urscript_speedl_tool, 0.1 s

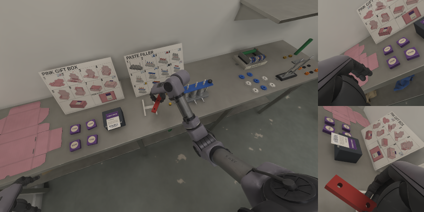R -8 609 423, 0 100 0, -95 0 33, 21, tips 15 26 124, 22 62 125, 5 62 125, -12 43 55, -28 40 51. L -456 559 -34, 0 100 0, 56 0 -83, 96, tips 15 12 123, 26 -105 124, 5 -106 125, -16 -106 122, -40 -102 103. Base. Head -34 58. Camera 775, 0 85 53, 100 0 0

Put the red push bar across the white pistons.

speedl(in_tool([-0.214, -0.159, -0.080, 0.02, 0.04, 0.82]), a=5) # right
rq_move(239) # right
set_thumb([0.000, 0.000, 0.000]) # right
set_index([0.000, 0.000, 0.000]) # right
set_middle([0.000, 0.000, 0.000]) # right
set_ring([0.000, 0.000, 0.000]) # right
set_little([0.000, 0.000, 0.000]) # right
speedl(in_tool([0.000, 0.000, 0.000, 0.00, 0.00, 0.00]), a=5) # left
rq_move(0) # left
set_thumb([0.000, 0.000, 0.000]) # left
set_index([0.000, 0.000, 0.000]) # left
set_middle([0.000, 0.000, 0.000]) # left
set_ring([0.000, 0.000, 0.000]) # left
set_little([0.000, 0.000, 0.000]) # left
set_base([0.000, 0.000, 0.00])
set_head([0.00, 0.00])
